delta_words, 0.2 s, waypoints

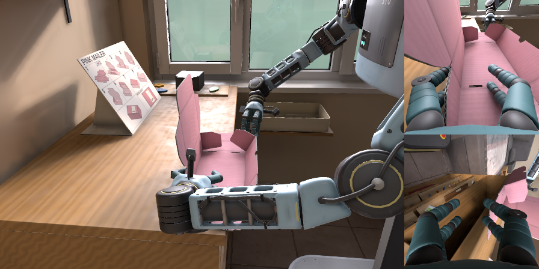R 154 460 999, -27 54 -80, -16 -84 -52, 39, tips 18 -28 131, 19 28 131, -19 28 131, -19 -28 131. L -18 411 638, 16 34 93, 98 2 -18, 56, tips 18 36 131, 19 -36 131, -19 -36 131, -19 37 131. Base. Camera 1181, -1 41 91, 100 3 0

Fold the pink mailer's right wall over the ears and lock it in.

R left 8 down 14 near 14 tipright 1 open 1t500500500i500500500m500500500r500499500 L right 1 down 11 away 3 tipleft 2 close 15t500500500i500507500m500500500r500488500 B500500500
